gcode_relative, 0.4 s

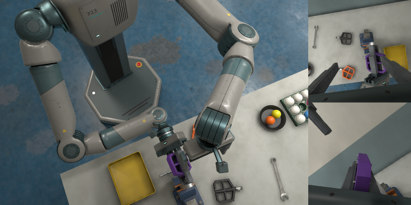R 755 -101 254, 98 -20 0, -15 -70 -70, 18. L 727 -28 373, 21 -4 -98, -21 -98 0, 128. Camera 700 -203 1196, -26 18 -95, 58 82 0

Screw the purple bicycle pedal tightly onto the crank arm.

T1 G91 G1 X0.4 Y0.9 Z0.0 A47.7 B-8.5 C-4.0 S0.3
T2 G91 G1 X0.0 Y0.1 Z0.0
